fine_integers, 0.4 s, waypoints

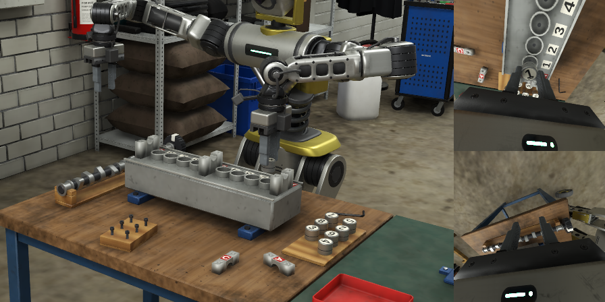R 390 -350 227, 0 0 -100, -100 0 0, 40. L 417 281 174, 0 0 -100, -99 -13 0, 32. Base. Camera 1742 1293 738, -72 -62 -31, -66 75 4
38960,-34972,22680,-22225,22203,44,4004,41712,28131,17442,-23650,20651,-25,3166,0,0,0

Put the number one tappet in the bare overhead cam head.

38937,-34985,22699,-22219,22201,42,4004,41650,27964,16320,-23670,20675,-50,2632,-2,1,2
